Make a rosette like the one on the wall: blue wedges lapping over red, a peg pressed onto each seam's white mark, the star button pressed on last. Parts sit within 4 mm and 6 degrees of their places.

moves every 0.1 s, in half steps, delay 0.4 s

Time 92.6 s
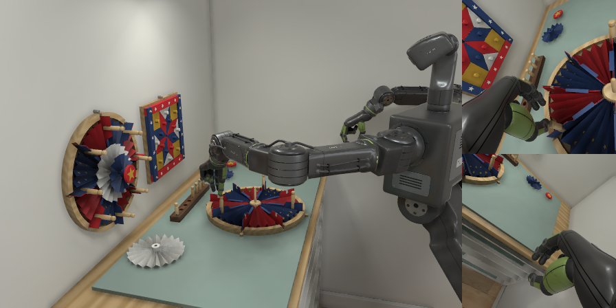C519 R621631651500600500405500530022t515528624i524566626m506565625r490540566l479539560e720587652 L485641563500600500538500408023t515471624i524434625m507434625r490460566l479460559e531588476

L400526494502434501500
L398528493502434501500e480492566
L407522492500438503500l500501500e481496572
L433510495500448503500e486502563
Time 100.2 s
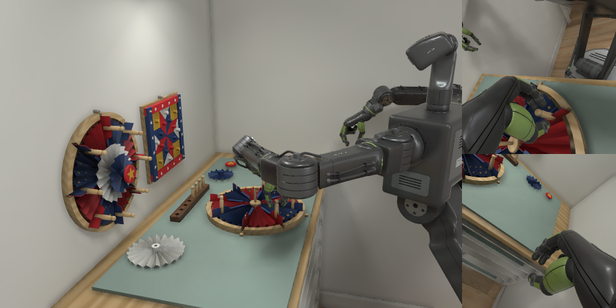C519 R620631651500600500405500530022t515528624i524566626m506565625r490540566l479539560e720587652 L532644544499600502411500454024t515473624i524434625m506434625r490459559l478460554e535591466

L522502517
L506504505r500500502
L500510497t500501500l501500501
L500512497
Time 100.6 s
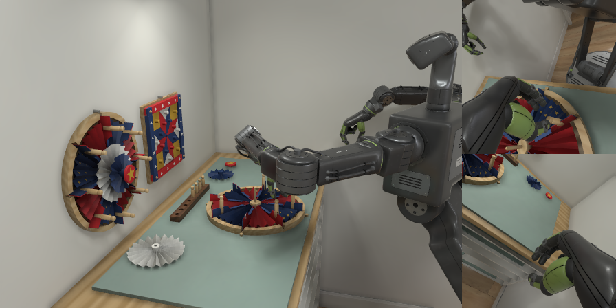C519 R620631651500600500405500530022t515528624i524566626m506565625r490540566l479539560e720587652 L535638546499600501411500454023t515472625i524434626m506433626r490459564l478460558e535589467

L501514496
L501520496498500499500t501501500
L501522496
L501524496t503502501
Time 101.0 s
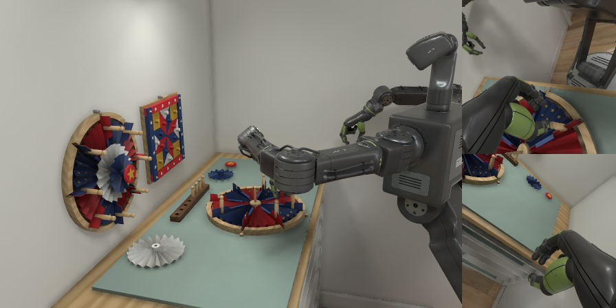C519 R621631651500600500405500530022t515528624i524566626m506565625r490540566l479539560e720587652 L537639548500600501411500454023t514472625i524434626m506433626r490459566l479461559e534589469

L501516496
Lt503502501
Lt504503501
hold
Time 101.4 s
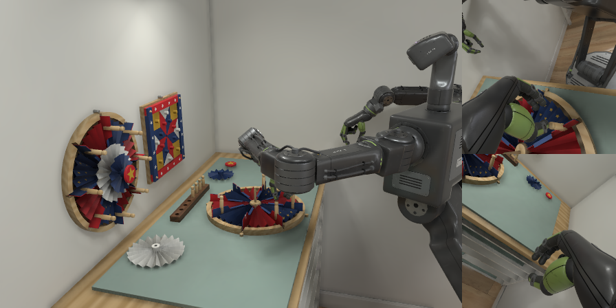C519 R621631651500600500405500530022t515528624i524566626m506565625r490540566l479539560e720587652 L537641548499600500411499454023t513471624i524434626m506433626r490459566l479461560e534589469

hold
Lt503503501
Lt503506501i500497500m500497500
L501498496500496497500t503507501
